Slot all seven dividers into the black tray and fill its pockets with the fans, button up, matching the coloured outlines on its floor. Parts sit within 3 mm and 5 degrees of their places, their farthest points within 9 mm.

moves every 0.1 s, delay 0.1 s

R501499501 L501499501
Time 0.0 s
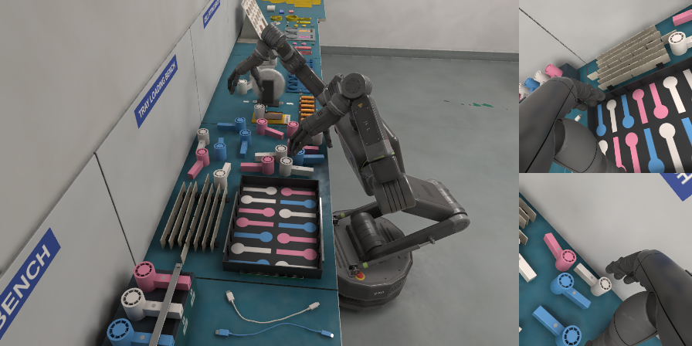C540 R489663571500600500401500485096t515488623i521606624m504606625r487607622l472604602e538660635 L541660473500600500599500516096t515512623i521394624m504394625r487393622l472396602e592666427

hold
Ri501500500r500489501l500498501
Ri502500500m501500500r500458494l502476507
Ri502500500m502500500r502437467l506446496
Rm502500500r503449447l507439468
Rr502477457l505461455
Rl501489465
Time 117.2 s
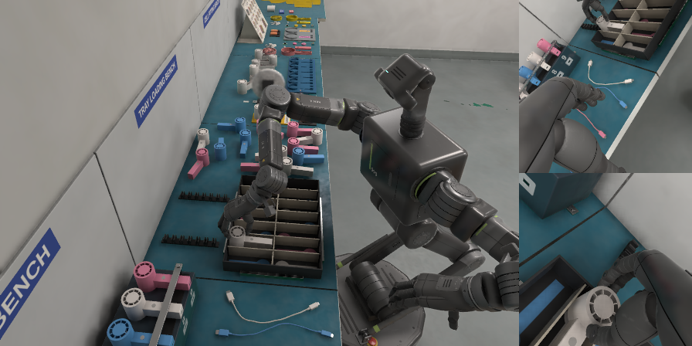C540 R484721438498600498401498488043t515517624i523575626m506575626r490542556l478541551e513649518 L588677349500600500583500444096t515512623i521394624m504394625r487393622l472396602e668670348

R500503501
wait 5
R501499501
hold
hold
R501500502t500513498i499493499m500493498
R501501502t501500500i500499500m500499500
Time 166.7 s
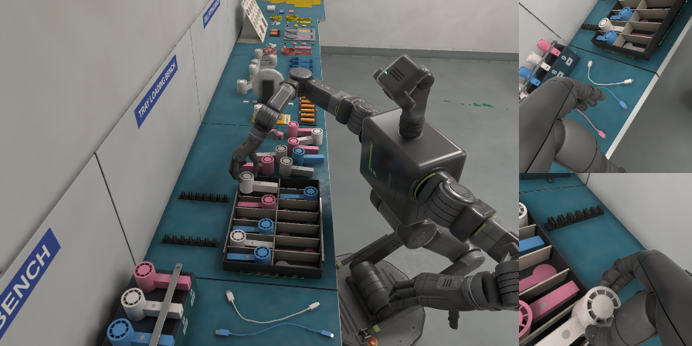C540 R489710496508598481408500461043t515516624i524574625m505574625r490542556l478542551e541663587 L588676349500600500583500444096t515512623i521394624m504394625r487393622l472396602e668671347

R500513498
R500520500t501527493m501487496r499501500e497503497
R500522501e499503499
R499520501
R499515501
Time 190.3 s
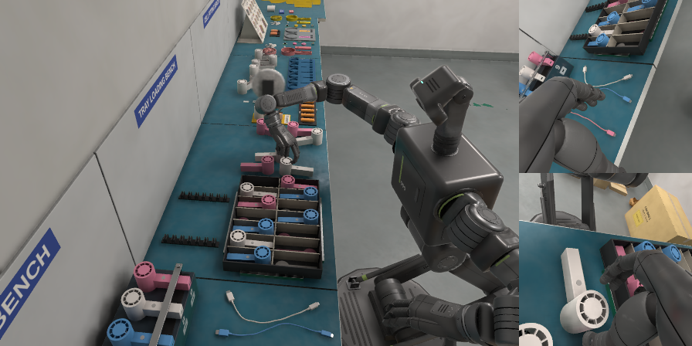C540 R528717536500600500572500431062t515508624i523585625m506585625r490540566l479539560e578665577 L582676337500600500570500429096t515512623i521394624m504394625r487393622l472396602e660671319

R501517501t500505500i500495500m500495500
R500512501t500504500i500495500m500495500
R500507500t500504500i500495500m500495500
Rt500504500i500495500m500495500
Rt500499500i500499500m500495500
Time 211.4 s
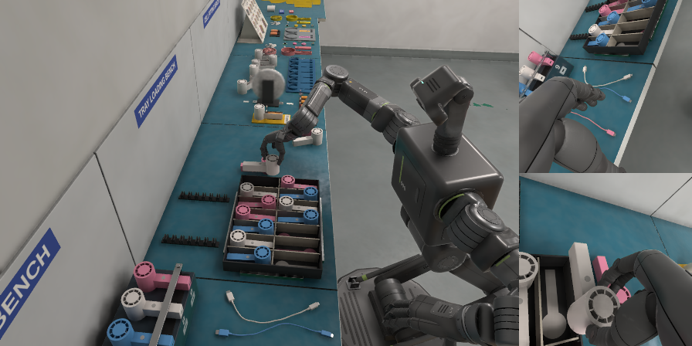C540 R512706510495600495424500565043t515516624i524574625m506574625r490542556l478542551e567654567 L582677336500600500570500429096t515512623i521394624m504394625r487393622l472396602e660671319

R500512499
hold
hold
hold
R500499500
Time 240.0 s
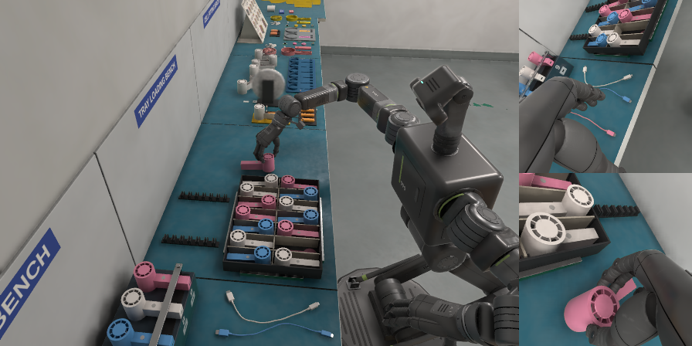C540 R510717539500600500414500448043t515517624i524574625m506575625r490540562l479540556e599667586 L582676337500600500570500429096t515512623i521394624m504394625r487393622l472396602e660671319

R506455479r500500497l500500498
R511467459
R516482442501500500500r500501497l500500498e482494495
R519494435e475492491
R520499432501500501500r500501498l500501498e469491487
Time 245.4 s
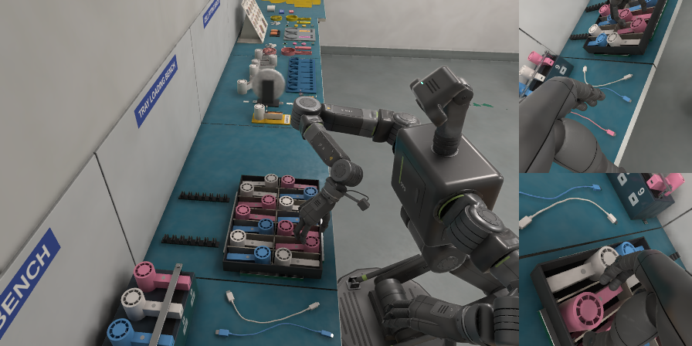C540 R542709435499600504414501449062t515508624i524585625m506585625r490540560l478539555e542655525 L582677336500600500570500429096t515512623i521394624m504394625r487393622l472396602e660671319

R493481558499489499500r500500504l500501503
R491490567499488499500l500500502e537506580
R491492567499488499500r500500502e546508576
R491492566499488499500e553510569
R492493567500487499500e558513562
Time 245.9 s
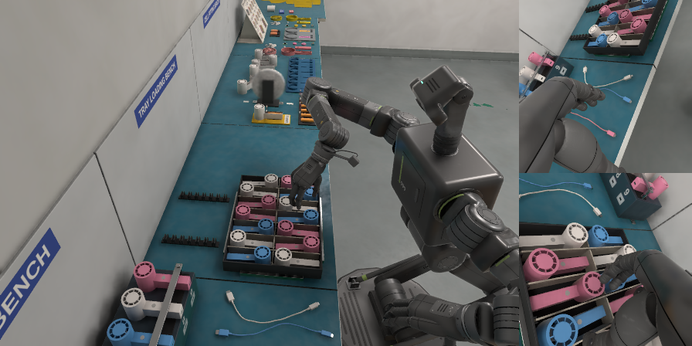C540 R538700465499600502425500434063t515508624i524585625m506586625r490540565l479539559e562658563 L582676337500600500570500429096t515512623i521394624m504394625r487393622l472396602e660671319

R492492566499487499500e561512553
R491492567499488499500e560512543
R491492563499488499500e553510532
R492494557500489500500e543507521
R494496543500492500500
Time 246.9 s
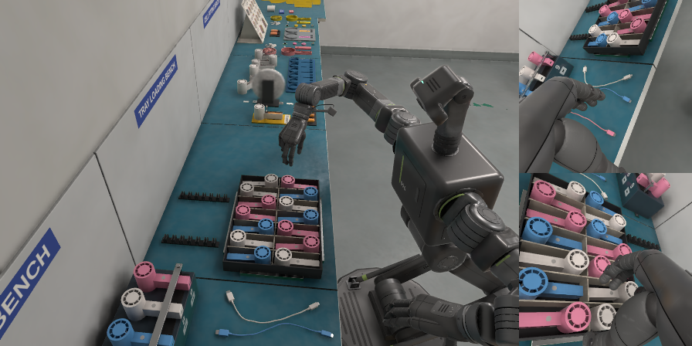C540 R532696507500600500446500416063t515508624i524585625m506586625r490540566l479539559e594664584 L582676336500600500570500429096t515512623i521394624m504394625r487393622l472396602e660671319

hold
hold
hold
hold
hold
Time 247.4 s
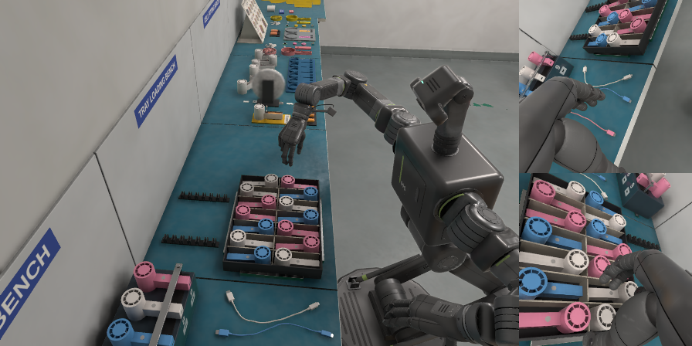C540 R532696507500600500446500416063t515508624i524585625m506586625r490540566l479539559e594664584 L582676336500600500570500429096t515512623i521394624m504394625r487393622l472396602e660671319

hold
hold
hold
hold
hold
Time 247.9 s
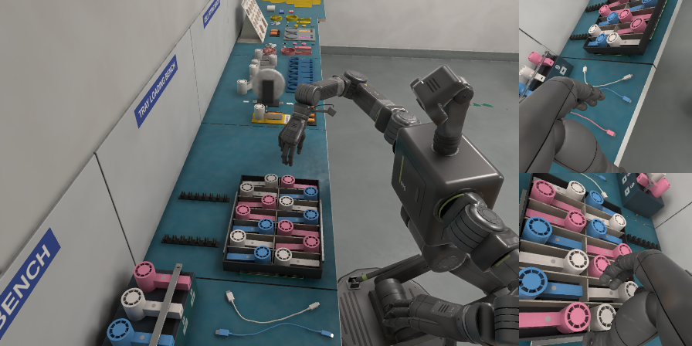C540 R532696507500600500446500416063t515508624i524585625m506586625r490540566l479539559e594664584 L582676336500600500570500429096t515512623i521394624m504394625r487393622l472396602e660671319

done
